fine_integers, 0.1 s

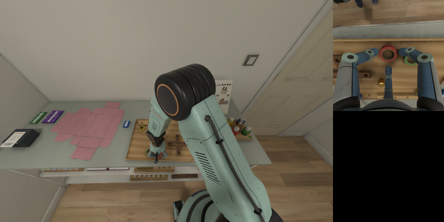R 340 213 39, 0 0 -100, 64 77 0, 53, tips 0 -35 146, 30 18 146, -30 18 146. Base. Head -8 48. Camera 48 200 766, 67 -9 -74, -13 -99 0
34026,21322,3874,10630,29531,31,5350,0,-3464,14605,3001,1751,14631,-3005,1767,14622,0,0,0,-1324,8316

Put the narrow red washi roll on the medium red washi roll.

34023,21272,2568,10621,29520,60,5365,0,-3472,14603,2980,1746,14625,-2985,1758,14615,4,-1,-1,-1315,8315
